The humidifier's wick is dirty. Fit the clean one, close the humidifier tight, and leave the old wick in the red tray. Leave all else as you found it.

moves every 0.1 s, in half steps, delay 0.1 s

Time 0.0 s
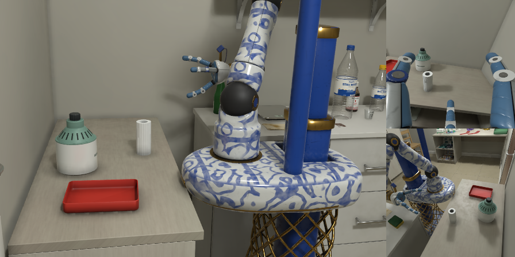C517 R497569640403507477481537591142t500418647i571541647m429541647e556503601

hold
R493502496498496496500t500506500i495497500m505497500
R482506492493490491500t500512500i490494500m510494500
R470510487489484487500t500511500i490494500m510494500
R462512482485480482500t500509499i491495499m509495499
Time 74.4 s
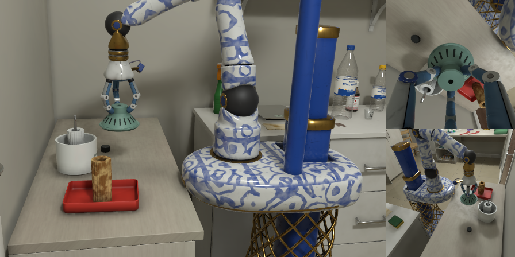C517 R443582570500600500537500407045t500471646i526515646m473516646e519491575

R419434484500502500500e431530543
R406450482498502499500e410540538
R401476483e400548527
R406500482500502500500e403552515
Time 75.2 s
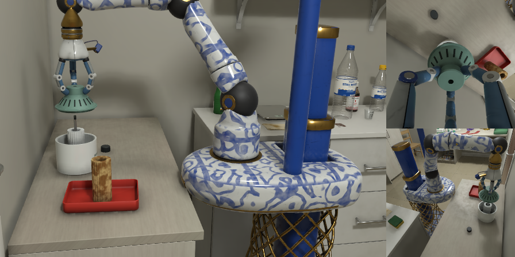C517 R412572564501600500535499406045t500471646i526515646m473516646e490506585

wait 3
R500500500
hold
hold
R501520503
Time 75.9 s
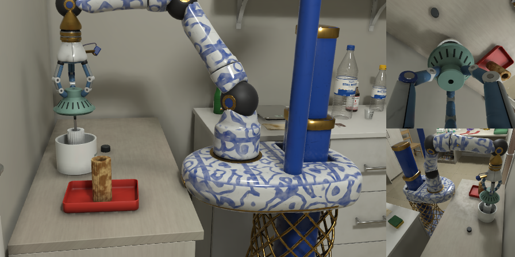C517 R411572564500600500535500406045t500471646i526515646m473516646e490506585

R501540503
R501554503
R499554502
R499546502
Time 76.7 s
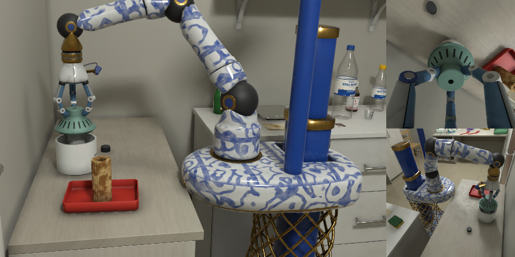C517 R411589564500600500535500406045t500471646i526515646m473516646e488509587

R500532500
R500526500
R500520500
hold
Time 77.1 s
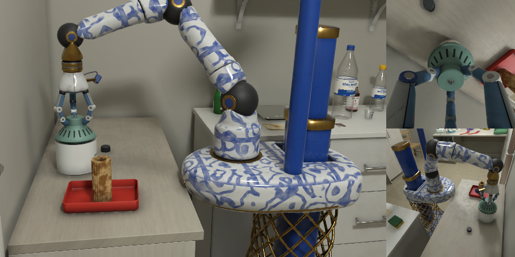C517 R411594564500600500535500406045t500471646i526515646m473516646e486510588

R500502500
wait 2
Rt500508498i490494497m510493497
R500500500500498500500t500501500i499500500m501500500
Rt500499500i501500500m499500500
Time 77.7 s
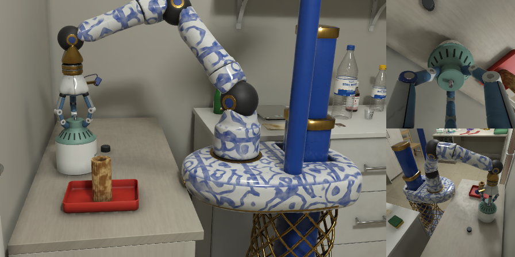C517 R411596564500600500535500406046t500470646i527515646m473516646e486510588

Rt500499500i501501500m499501500
R500498500t500498500i501501500m499501500
Rt500498500i502501500m498501500
Rt500494500i505502500m495503500
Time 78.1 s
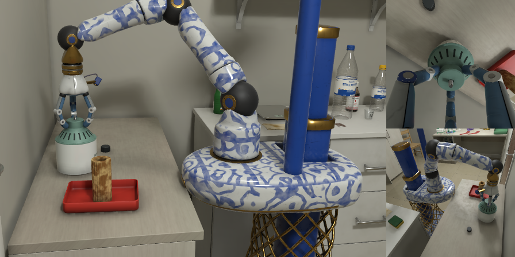C517 R411596564500600500536500407050t500468647i528517647m471517646e486510588

R500492500m496502500
R500470500
R502448501501500503500i501501500
R507440509500502507500
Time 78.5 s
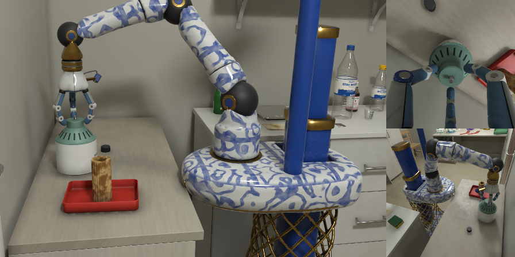C517 R411592564500600500536500407060t500462647i533519647m467519647e487509588

R508444518501504514500e546470501
R514466536503506523500
R520492549505506531500
R523508551505508535500
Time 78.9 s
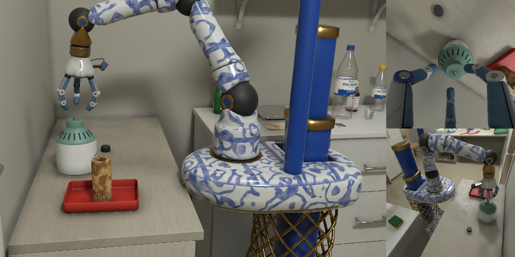C517 R413583571484599502532507405060t500462647i533519647m467519647e501500587

R523516551506508536500
R522522550506510536500
R521528552507510535500
R522536557508514530500
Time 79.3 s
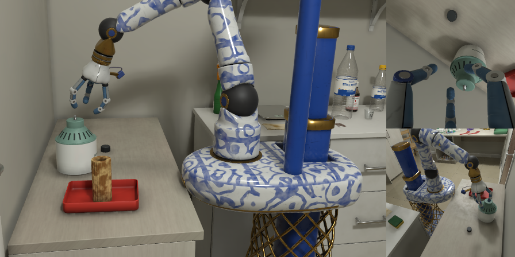C517 R417586581462592507523517404060t500462647i533519647m467519647e513494583

R523544563506516525500
R522550564500518507500
R520552561495518488500
R513552552490516473500
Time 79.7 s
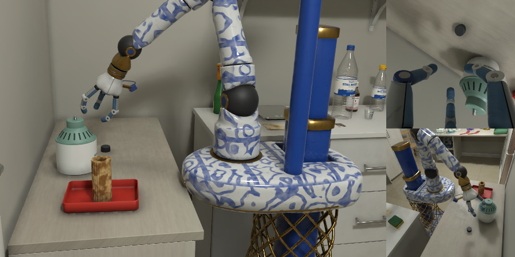C517 R421596594453587514510521403060t500462647i533519647m467519647e517492579

R511546541488512465500
R507544535486510464500
R506546529488510465500
R505550524487510467500
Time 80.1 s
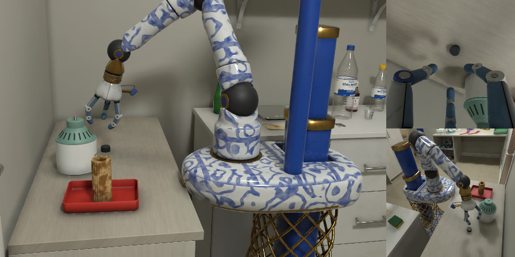C517 R424606602476597509505510401060t500462647i533519647m467519647e509500593

R504554521486508469500
R501550514489506475500
R500540507492504482500
R501522503
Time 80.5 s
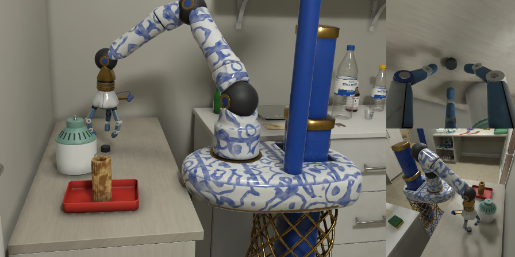C517 R425617606497600501501501400060t500462647i533519647m467519647e498510603

R500506500499500497500
R500500500
hold
hold
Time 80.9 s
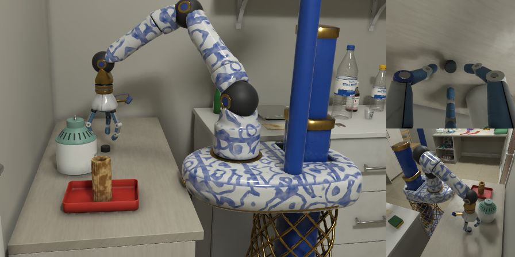C517 R425619606500600500501500400060t500462647i533519647m467519647e495513604

hold
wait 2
R498524499t500505500i496497500m504498500
R497548501
R497558501t500505500i496497500m504498500e480530518
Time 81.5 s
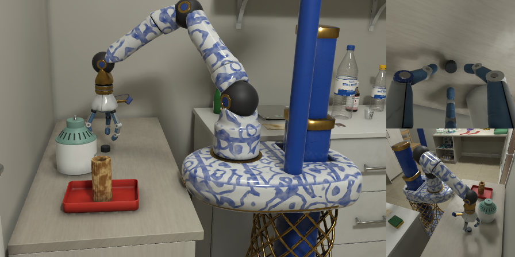C517 R425620606500600500501500400059t500463647i532519647m467519647e494514605

R498548499t500505500i495498500m504498500
R500528500i496498500m504498500
Rt500501500i498499500m501499500
Rt500505498i494496498m506496498
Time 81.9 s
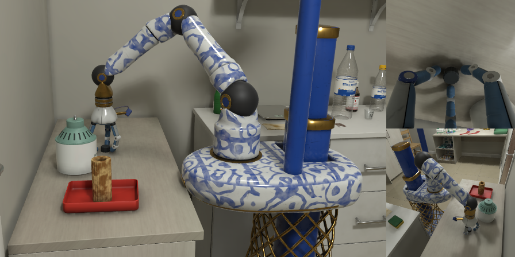C517 R425630606500600500501500400045t500470647i526515647m473516646e491519607

Rt500501500i499500500m502499500
R500500500t500502499i497498499m503499499
Rt500500501i500500501m500500501
Rt500503501i497498501m503498501
Rt500503501i497498501
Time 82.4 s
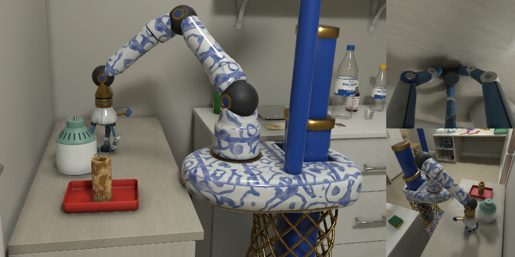C517 R425630606500600500501500400039t500473646i523513646m476514646e491519607

Rt500505500i496498500m504498500
Rt500505500i495497500m505497500
Rt500505500i495497500
Rt500501499i498499499m501499499
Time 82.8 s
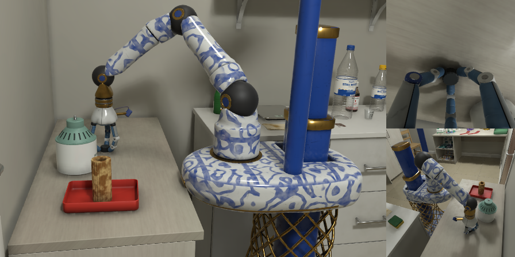C517 R425630606500600500501500400029t500478647i519511648m480512647e491519607

Rt500506497i492495496m507496496
Rt500511495i486492492m514492493
Rt500514494i483490491m517491492
Rm516491492
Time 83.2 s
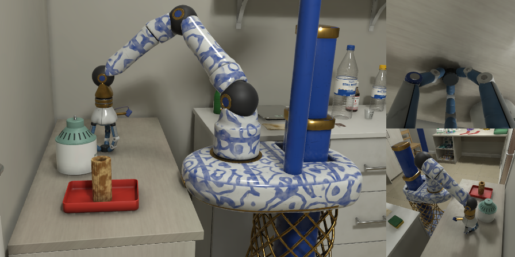C517 R425630606500600500501500400027t500479646i518510646m481511646e491519607

Ri485491492
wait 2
R500474500500498500500
R500446500500492500500
R501424498500480500500
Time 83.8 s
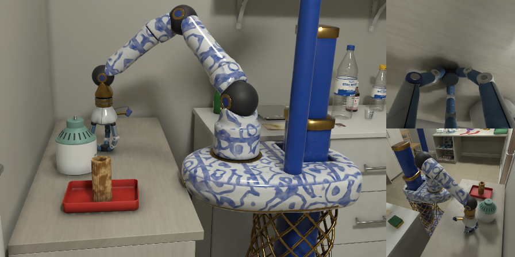C517 R425629606500600500501500400026t500479646i517510646m481511646e492518607

R500416496500468500500
R499418495501462498500
R498424492499460497500
R496432491498460499500
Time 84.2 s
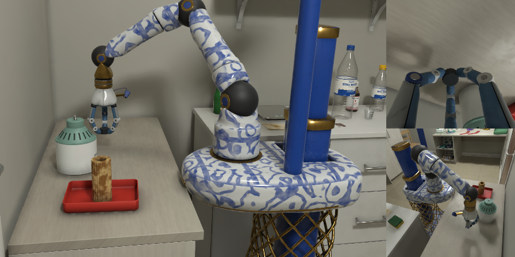C517 R425612605499600501521501402026t500479646i517510646m481511646e498512604

R497436489498462499500
R495440485500462500500
R494446483501462498500
R492448479501460498500
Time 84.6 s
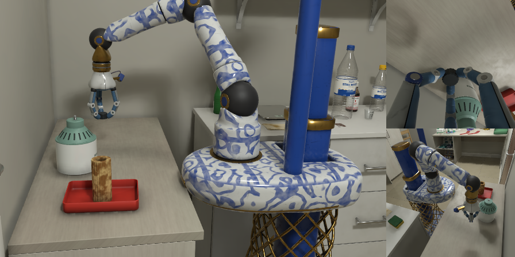C517 R423596603499600500551501414026t500479646i517510646m481511646e502508602

R492450474498462499500e503498499
R491454469498462499500
R489460463500462500500
R484468456500460500500
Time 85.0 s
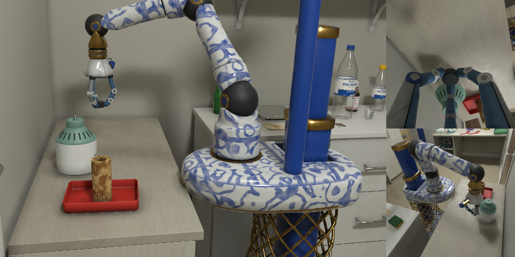C517 R422586597500600500573500432026t500479646i517510646m481511646e502507601

R483476450500460500500
R482484448500462500500
R481490442500462500500
R481494438498462499500
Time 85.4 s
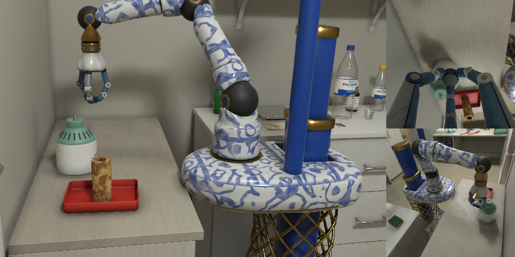C517 R419582588500600500588501453026t500479646i517510646m481511646e499508599

R479496434498462499500
R476490427500462500500
R476486427500464500500
R480478439499472502500
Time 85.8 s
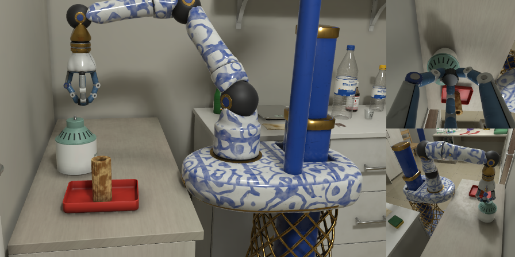C517 R414580574500600500598500479026t500479646i517510646m481511646e492510596

R488474458499480502500
R494482478500490500500
hold
R498500499
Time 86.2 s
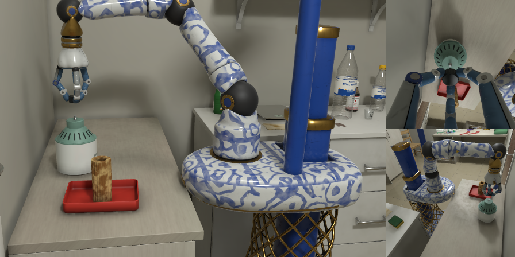C517 R411576564500600500600500494026t500479646i517510646m481511646e488511592

hold
hold
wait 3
R500502500500492500500
R499504502500484500500
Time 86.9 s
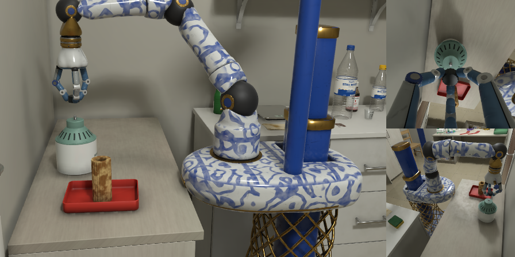C517 R411576564500600500600500494026t500479646i517510646m481511646e488511592

R499506502500474500500i486490492e496512514
R501506503500470500500
R501512503500470500500
R499520502500476500500
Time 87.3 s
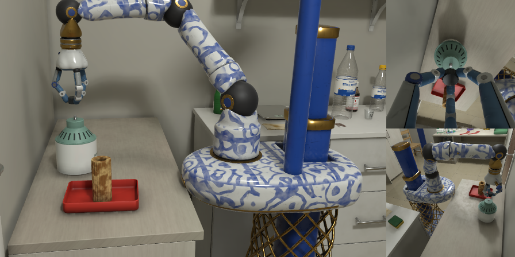C517 R411578565500600500599500514026t500479646i518510646m481511646e487513595

R500532500500486500500
R500538500
R500534500
R500522500
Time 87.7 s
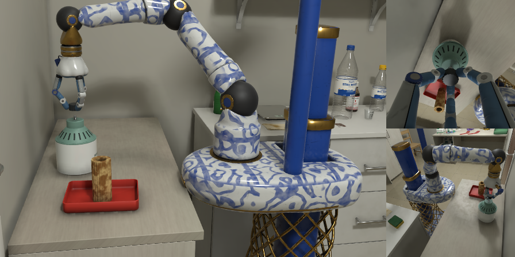C517 R411583565500600500597500522026t500479646i518510646m481511646e486515596

R500516500
R500514500
R500510500
hold
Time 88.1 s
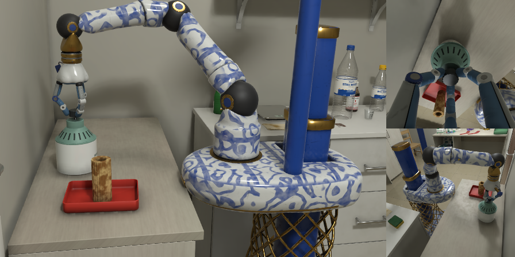C517 R411588565500600500597500522026t500479646i518510646m481511646e485516597

hold
hold
R500500500500502500500
R500504500500506500500
R500506500500512500500
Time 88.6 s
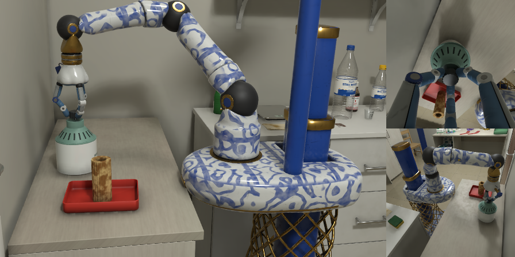C517 R411588565500600500598500522026t500479646i518510646m481511646e485516597

R500508500500520500500
R500508500500536500500
R500506500500558500500
R500504500500578500500m515489492
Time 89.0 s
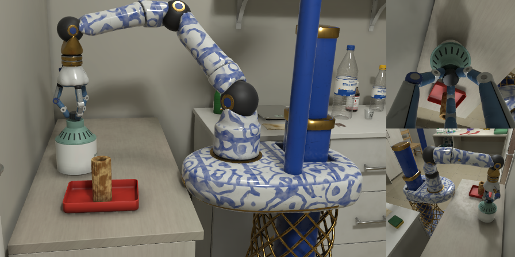C517 R411589565500600500600500501026t500479646i518510646m481512646e486514595

R500502500500596500500
R500502500500606500500i484492493
R500502500500608500500
R500504500499608502500
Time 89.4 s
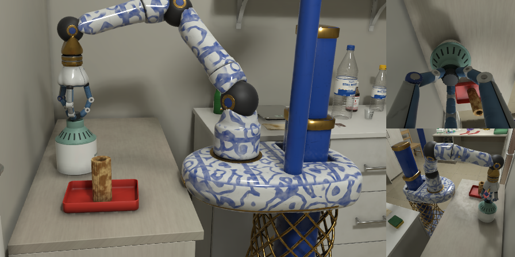C517 R411589565500600500578500437026t500479646i518510646m481511646e487510589

R500504500500610500500
R500502500500610500500
R497502501500608500500
R500502500499608502500
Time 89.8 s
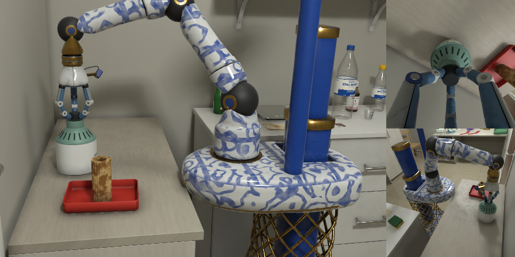C517 R411589564500600500520500402026t500479646i518510646m481511646e488507584

R500502500500610500500
R498502499500608500500
R497502501500610500500
R499502502499610502500i484493492m514489493
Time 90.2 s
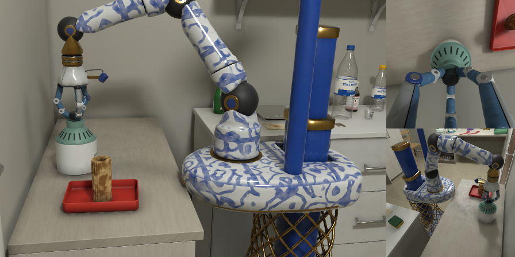C517 R411589564500600500445500417026t500479646i518510646m481511646e489504578

R497504501499608502500
R498504499500610500500
R497502501500610500500
R499502502499610502500
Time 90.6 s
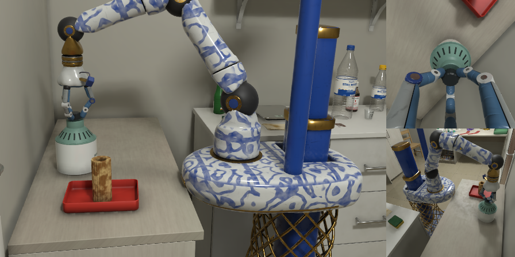C517 R411590564500600500402500480026t500479646i517511646m481510646e489503573

R499502502499608502500
R499504502500610500500
R499504502500610500500i486490492m516491492
R499502502500608500500
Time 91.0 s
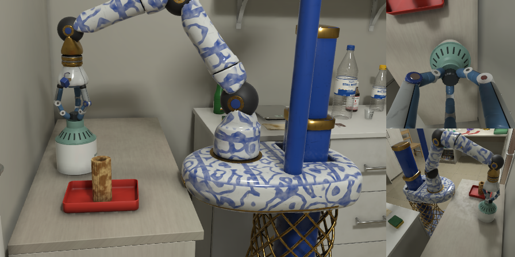C517 R411590564500600500417500555026t500479646i517511646m480510646e489502569

R499504502499608502500
R500504500499608502500
R500502500500610500500
R500502500498608499500
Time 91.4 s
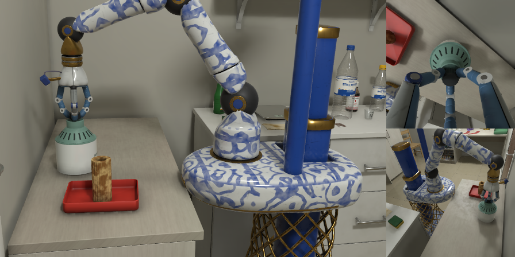C517 R411590564500600500489500599026t500479646i517510646m481510646e489502563

R500502500500610500500
R500504500500608500500
R500502500500610500500
R500502500500610500500
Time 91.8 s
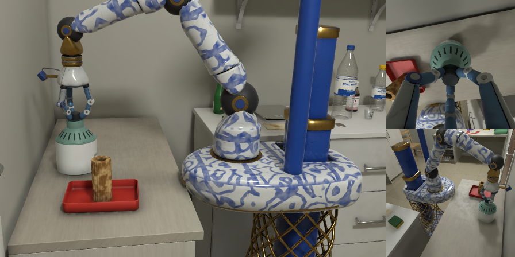C517 R411590565500600500555500584026t500479646i517510646m481511646e489502560

R500504500500610500500
R500504500500584500500
R498502499500542500500
hold
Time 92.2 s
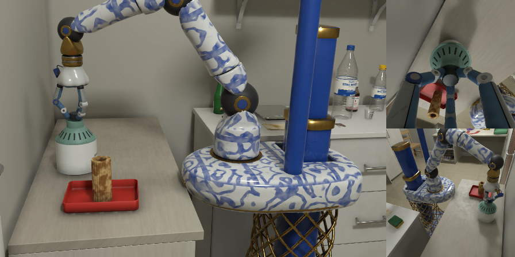C517 R411590565500600500597500526026t500479646i517510646m481511646e488502556

hold
R500502500t499510496i489493495m512493495
R500500500t500503499i496497499m504498499
R499500502500498500500t500499500i501500500m499500500
R500502500500496500500t500499500i501501500m499501500
R500502500500490500500t500498500i502501500m499501500
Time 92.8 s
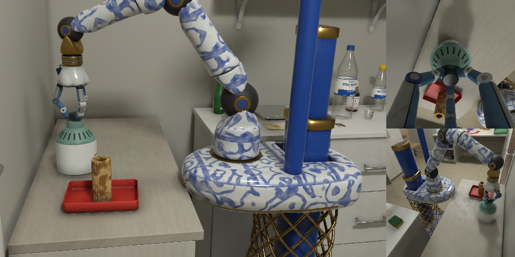C517 R411590565500600500598500521029t500478646i518511647m480511646e488502556

R500500500500478500500t500498500m499501500
R500500500500446500500t500495500i505503500m496502500
R500498500500414500500
R498498499502396501500i504502500
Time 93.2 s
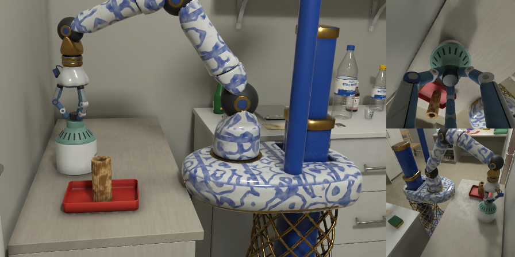C517 R411590565500600500592500540034t500475646i521513647m478513646e488502557

R498498499502394501500t500498500m499501500
R501498498500394500500t500499500
R500498500500392500500i501500500
R502498501500392500500e502500524
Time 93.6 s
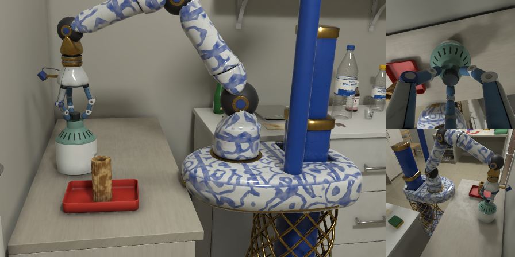C517 R411590564500600500539500592041t500471646i524514647m475514646e489501560

R500498500500394500500
R500496500500392500500
R500496500500394500500
R500498500501392498500
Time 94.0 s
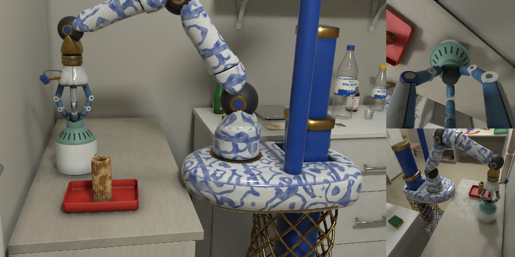C517 R411589565500600500463500593042t500471646i525514647m475514646e489501564

R500498500501394498500
R500498500500394500500
R502498501500394500500
R502498501500394500500e500504523
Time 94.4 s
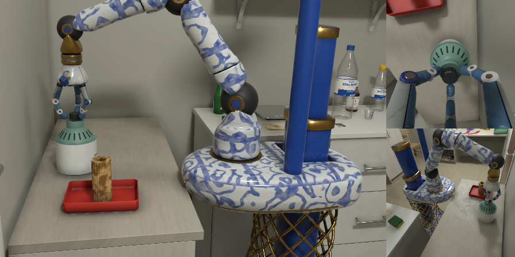C517 R411589565500600500405500531042t500471646i525514647m475514646e490502569

R500498500500394500500
R499500502500394500500
R500500500503394499500
R501500498503394499500
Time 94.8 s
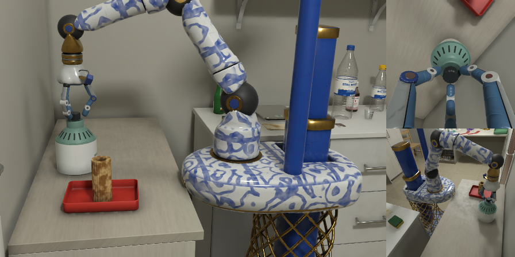C517 R411588565500600500407500464042t500471646i525514647m475514646e490502572

R500500500500394500500
R500500500500392500500e497508528
R500500500501392498500
R500500500501394498500
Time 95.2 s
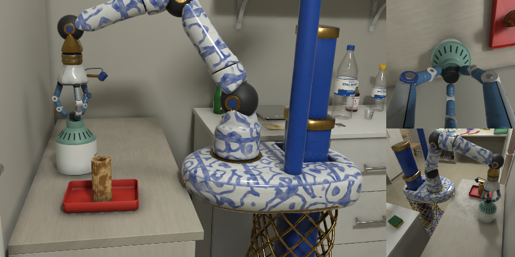C517 R411588565499600500459500409042t500471646i525514647m475514646e489504577

R500500500500402500500
R500500500500436500500
R500498500500476500500
hold
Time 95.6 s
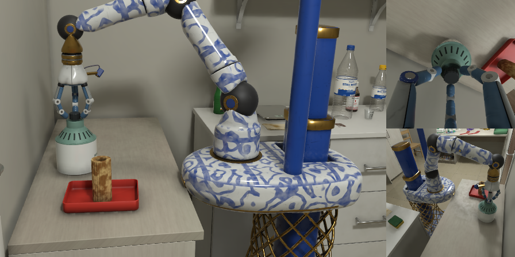C517 R411588565500600500523500403042t500471646i525514647m475514646e489505581

hold
Rt500502500i497499500m502499500
R501500498500502500500t500505500i495497500m504498500
Rm504498500
R502500501500504500500t500505500i495497500m504498500
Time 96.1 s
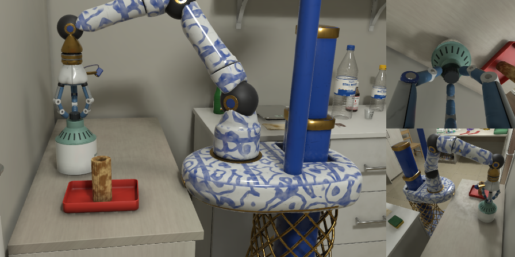C517 R411588565500600500525500403037t500473646i523513647m477513647e489505581

R502500501500506500500t500505500i495497500m504498500
R500500500500508500500t500505500i495497500m504498500
R500500500500512500500t500501500i498499499m501499500
R500502500500520500500t500505498i492496496m507496497
